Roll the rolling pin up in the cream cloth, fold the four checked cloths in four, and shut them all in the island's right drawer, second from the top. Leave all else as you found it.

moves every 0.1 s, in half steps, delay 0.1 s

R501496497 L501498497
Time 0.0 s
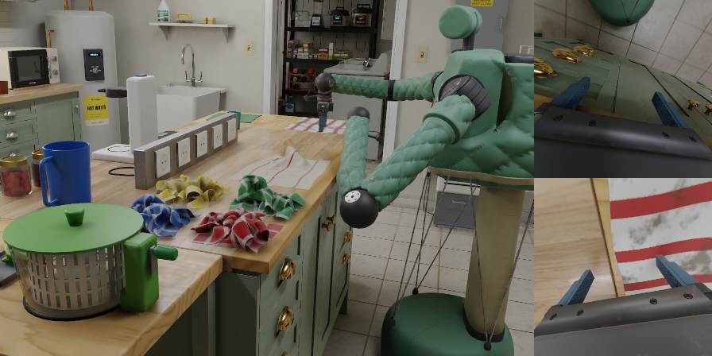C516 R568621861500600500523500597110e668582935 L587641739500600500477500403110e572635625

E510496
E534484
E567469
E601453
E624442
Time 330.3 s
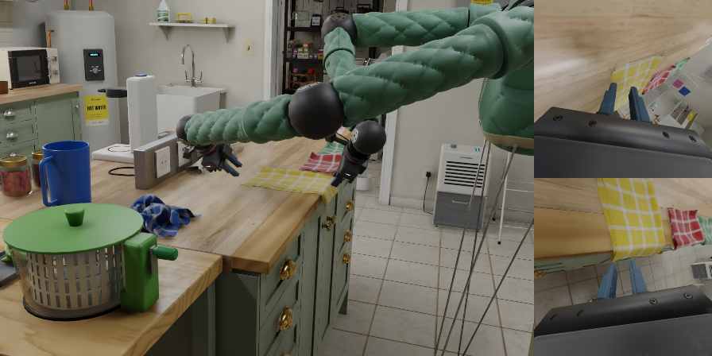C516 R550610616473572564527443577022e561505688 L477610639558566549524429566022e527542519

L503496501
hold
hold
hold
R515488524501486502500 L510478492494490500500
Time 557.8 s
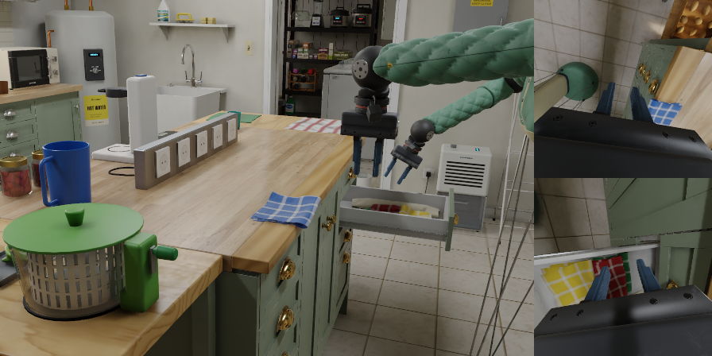C516 R622645739451587496413452514047e756552790 L550578516500600500406500535028e638499427

R461462423515492524500
R459466419513494523500
R458470415508496522500
R459474413503498520500
R460478410501498519500
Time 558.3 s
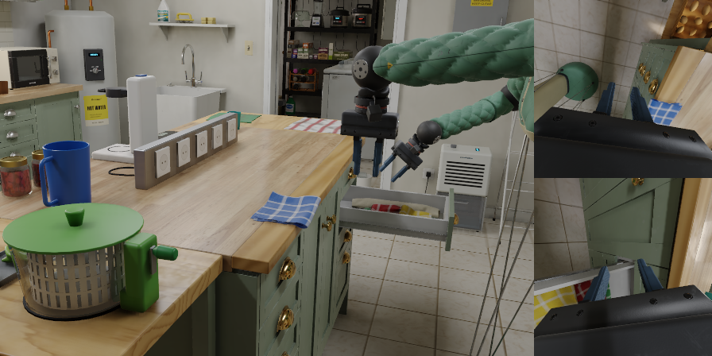C516 R611636718434575503425434503050e752570782 L550578516500600500406500535028e638499427

R458478405498498518504
R458478405498498518500
R457478403501498519505
R458478398501498519500
R457480396501498519500e450582423
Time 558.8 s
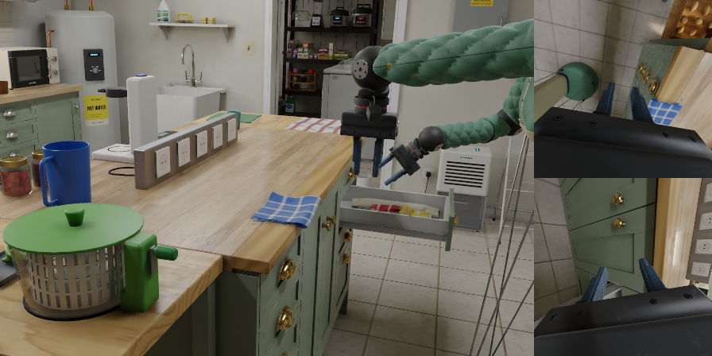C516 R598630690422562502438422502055e742598762 L550578516500600500406500535028e638499427

R458482398500498517500
R458482398500498517503
R456484399501498519500
R455486397501498519500
R459486402500498517500
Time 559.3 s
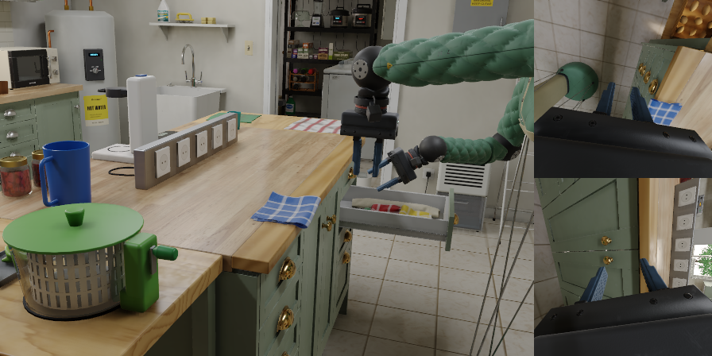C516 R587626665414550501450414501058e732613744 L550578516500600500406500535028e637499427

R459488400498498518500
R457490403499498515500
R459494402500498511500
R460492404500498511500
R459494400500496511500
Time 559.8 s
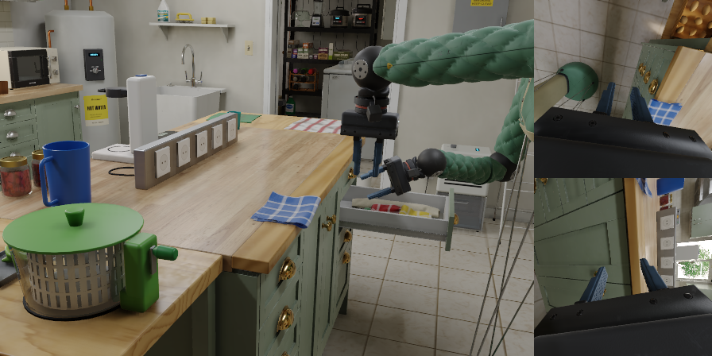C516 R575624639408538499462408500058e721626720 L550578516500600500406500535028e637499427

R460494404499496509500
R457492403499498509500e443518415
R458492405499498509500e443514415
R457492407500498511500e445510416
R457494407500498511500e447508415
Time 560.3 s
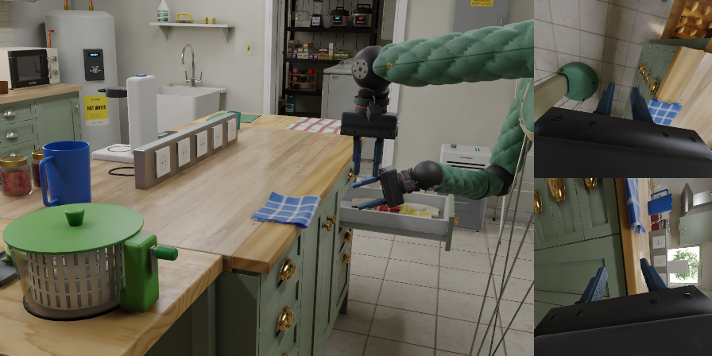C516 R562623611404529497471404499058e706633693 L550578516500600500406500535028e637499427

R458494409499498509500
R456496416498498507500
R453496419500496504500
R449496421500496504500
R457496435500498504500
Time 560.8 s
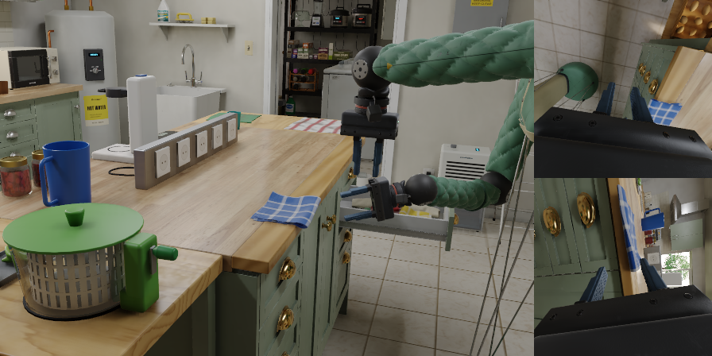C516 R549622587403523495477403499058e693632673 L550578516500600500406500535028e637499427

R477496466
R495496493
hold
hold
hold
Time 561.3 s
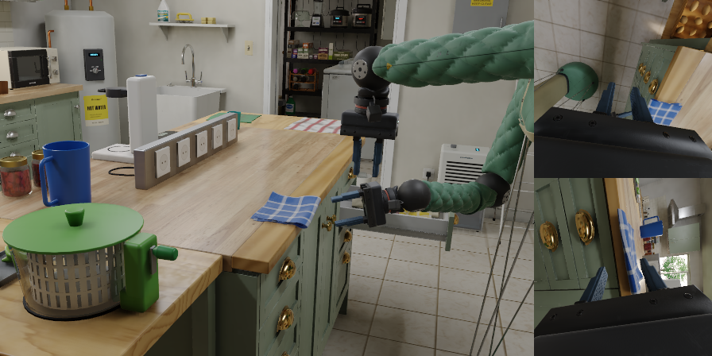C516 R544622581402521494479402499058e690632669 L550578516500600500406500535028e637499427

hold
hold
R503496501
hold
hold
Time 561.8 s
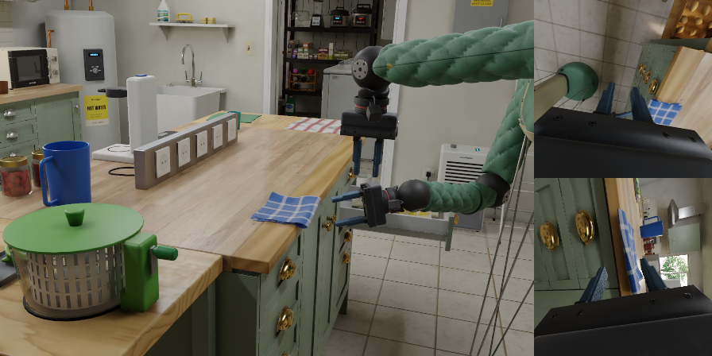C516 R544622580402521494479402499058e690632669 L550578516500600500406500535028e637499427

R486494503
R470492505500500500497
R461492504
R461494504e456486495
R463492505
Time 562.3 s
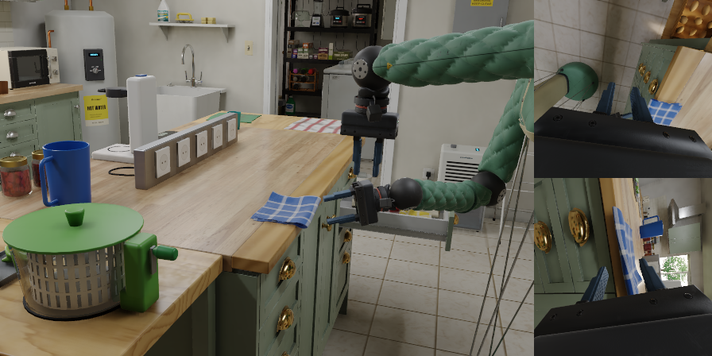C516 R537621581402521494479402499055e683630668 L550578516500600500406500535028e637499427

R463492505500500500497
R465490504
R465490504500500500489
R480496503
R494498502500500500489
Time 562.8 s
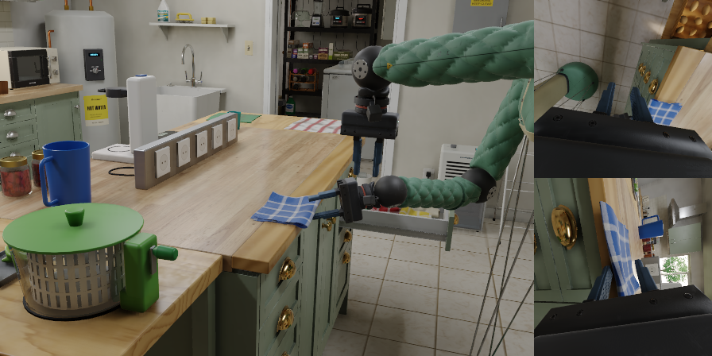C516 R528620582402521494479402499041e677628667 L550578516500600500406500535028e637499427

R505500502
R507500502500500500491
R507502502
R504504500500500500491
R504504500
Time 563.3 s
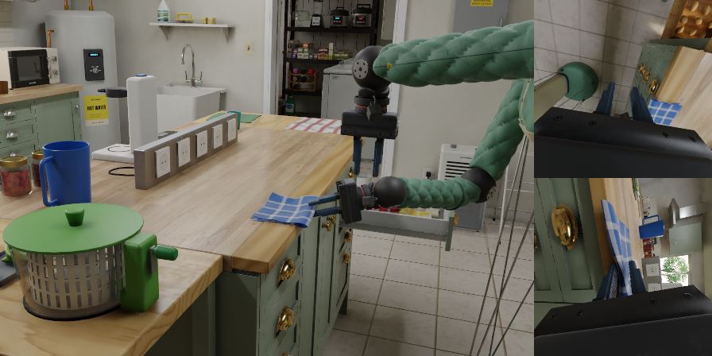C516 R528621582403522494478402499013e677628667 L550578516500600500406500535028e637499427

R504504500498500501494
R505506502
R505506502
hold
hold
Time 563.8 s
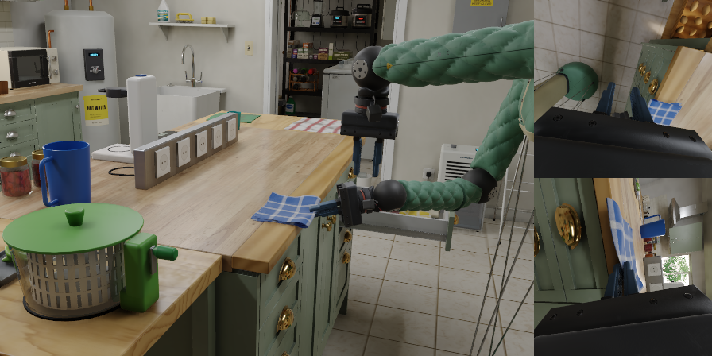C516 R529623582402521494479402500005e678628667 L550578516500600500406500535028e637499427

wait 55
R501490502498500490500
R501484502494500479500
R501478502490500474500
R503480501490500474500
R503480501491500476500
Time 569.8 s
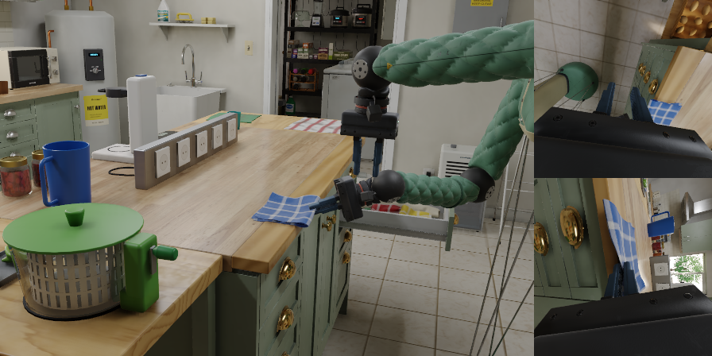C516 R529621582406533493467406503005e675627667 L550578516500600500406500535028e637499427

R503480501492500473500
R503480501492500473500
R503480501490500474500
R503484501490500474500e462482489
R503482501490500474500e448476504
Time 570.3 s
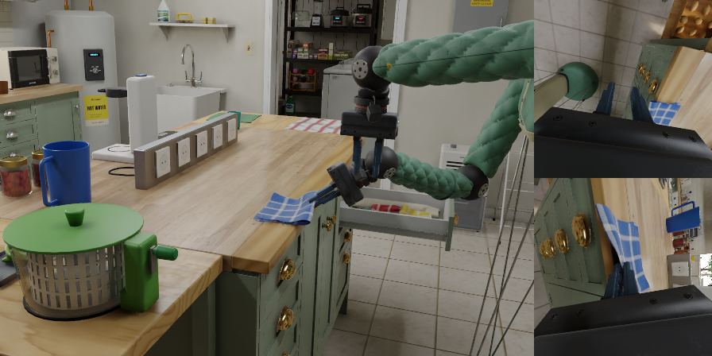C516 R529617582417555489444418511005e667623665 L550578516500600500406500535028e637499427

R503480501491500471500e439470514
R503482501491500471500e446472503
R504480500490498472500
R506482500490498472500
R506480500491500471500
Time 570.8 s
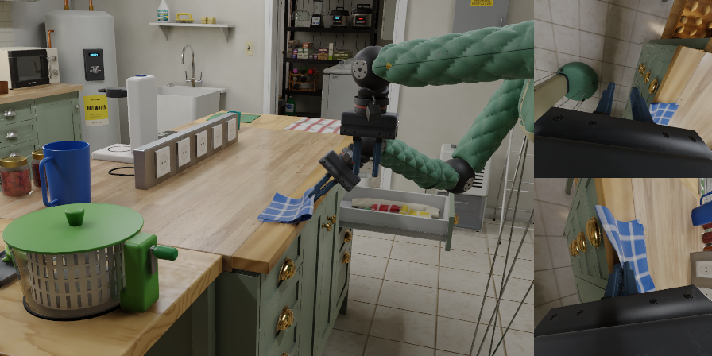C516 R529613582432571484427434517005e658619666 L550578516500600500406500535028e637499427

R506480500491500471500e455470487
R504478500489500470500e443462502
R503480503488500468500e447464494
R505480502489500466500e456470478
R508478499489500466500e451466484
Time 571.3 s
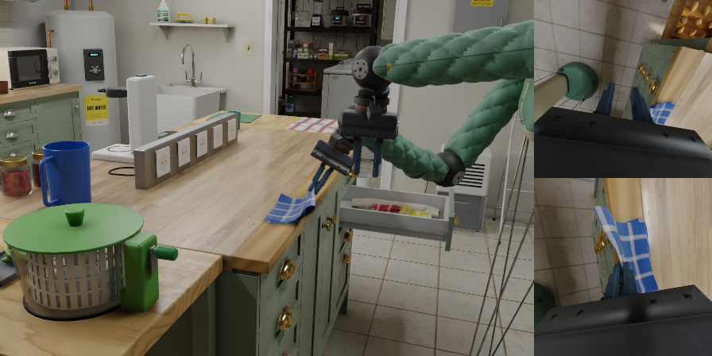C516 R529609582456586476411461522005e646611663 L550578516500600500406500535028e637499427

R507474497490500467500e447458501
R510472498488500468500e444454510
R511470500490500472500e448458515
R513470501491500476500e452460520
R519468499492500479500e456462520
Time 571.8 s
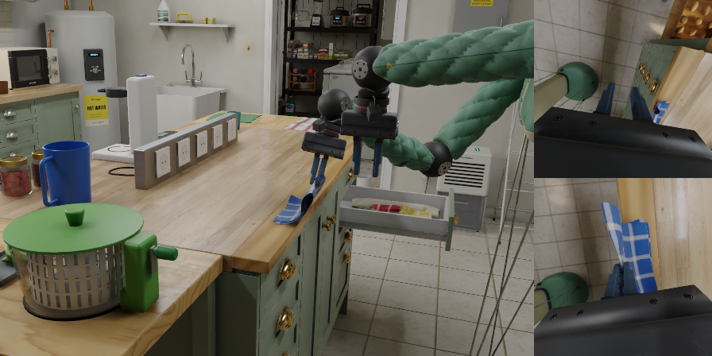C516 R531603581481593467404489524005e635602668 L550578516500600500406500535028e638499427

R523468500493500481500e463466522
R531470503494500485500e471472530
R540472509496500489500e479478540
R549478518497498493500e490486547
R554484525498498494500e504500539
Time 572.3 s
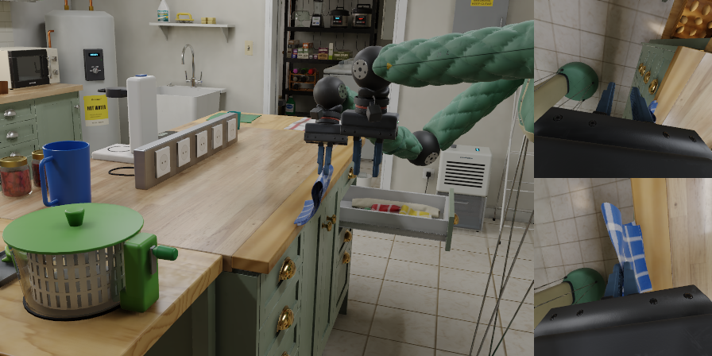C516 R537596582493593463403503525005e630598676 L550578516500600500406500535028e638499427

R553492534499500496500
R553498544e525516538
R553502557e518502572
R557504566e521502584
R560508580e526496599
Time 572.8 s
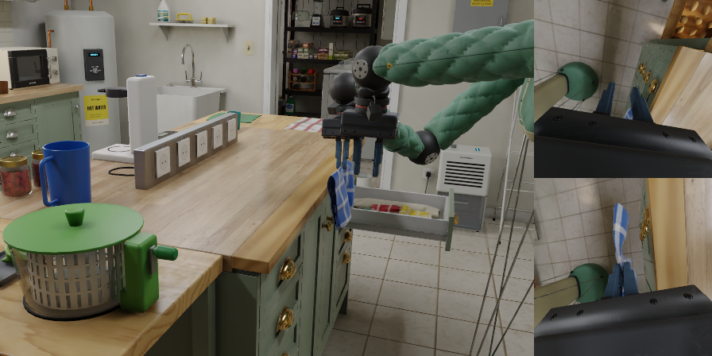C516 R552595593495593463403505525005e637601696 L550578515500600500406500535028e638499427

R560508582e530492602
R560506587e541496593
R561508590e553508579
R561510590e561512571
R561510588e562512569
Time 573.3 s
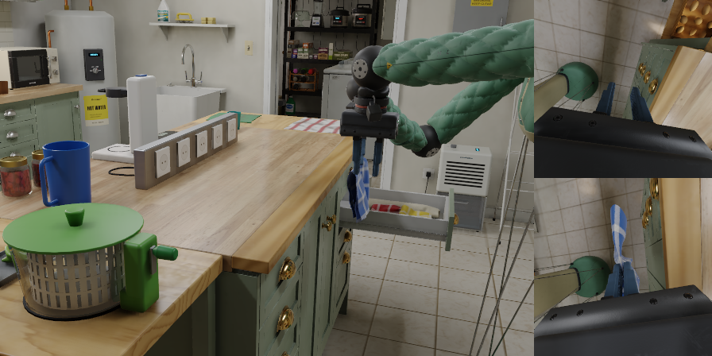C516 R568598616495593462403505525005e651602721 L550578516500600500406500535028e638499427

R559508589e563506566
R557510585
R556510586
R558512592
R558508594
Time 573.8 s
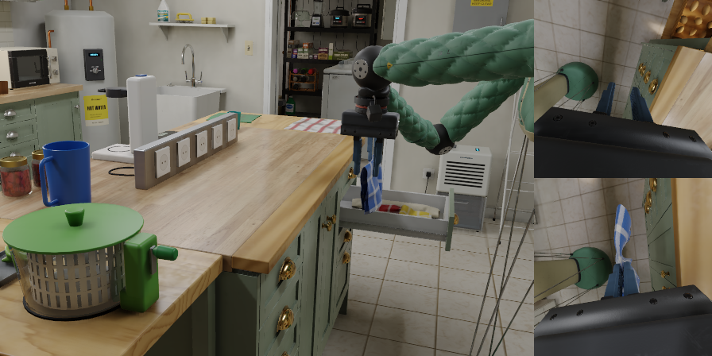C516 R582601639496593462403505525005e671602740 L550578516500600500406500535028e638499427

R558510592
R556512594e581486564
R558512594e584484558
R556512592
R556512592
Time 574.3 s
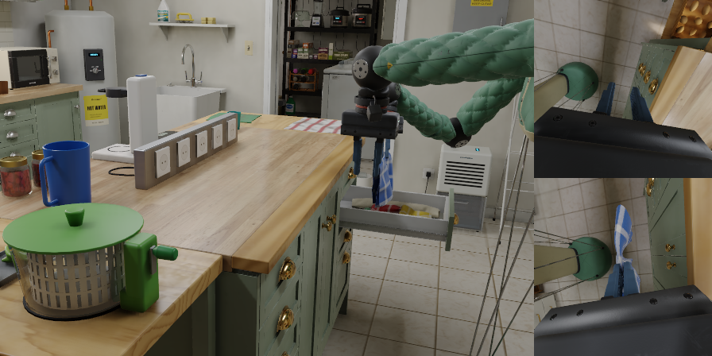C516 R597604663496593462403505524005e695598758 L550578516500600500406500535028e638499427

R555514590
R555514590
R553512585
R554514582e582460542
R550514577
